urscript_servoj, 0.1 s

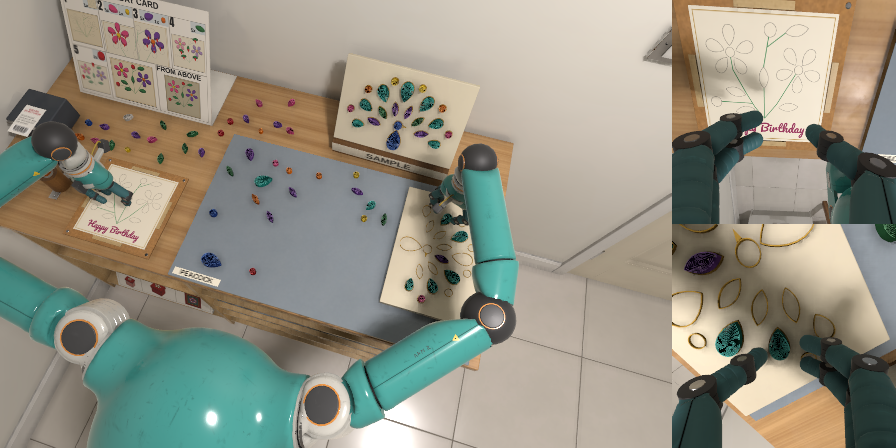R joints 125 79 -80 71 101 -97 -38, 610 -383 862, 0 1 -100, 52 85 0, 30, tips 0 -25 146, 12 23 147, -12 23 147. L joints 146 114 -89 121 -68 103 -51, 393 384 912, 1 0 -100, 0 -100 0, 40, tips 0 29 145, 12 -28 147, -12 -28 147. Torso joints 279. Base. Camera 102 -242 1812, 39 11 -92, 29 -96 1
servoj([2.1814, 1.3841, -1.3892, 1.2416, 1.7656, -1.6974, -0.6624]) # right
rq_move(194) # right
set_thumb([0.000, -0.025, 0.146]) # right
set_index([0.012, 0.023, 0.147]) # right
set_middle([-0.012, 0.023, 0.147]) # right
servoj([2.5414, 1.9889, -1.5450, 2.1041, -1.1861, 1.7966, -0.8917]) # left
rq_move(174) # left
set_thumb([0.000, 0.029, 0.145]) # left
set_index([0.012, -0.028, 0.147]) # left
set_middle([-0.012, -0.028, 0.147]) # left
set_torso([0.279])
set_base([0.000, 0.000, 0.0000])

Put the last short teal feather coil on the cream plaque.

servoj([2.2183, 1.3542, -1.4066, 1.3013, 1.7848, -1.6962, -0.5590]) # right
rq_move(193) # right
servoj([2.5407, 1.9895, -1.5456, 2.1038, -1.1865, 1.7958, -0.8930]) # left
set_thumb([0.000, 0.030, 0.146]) # left
set_base([0.000, 0.000, -0.0001])
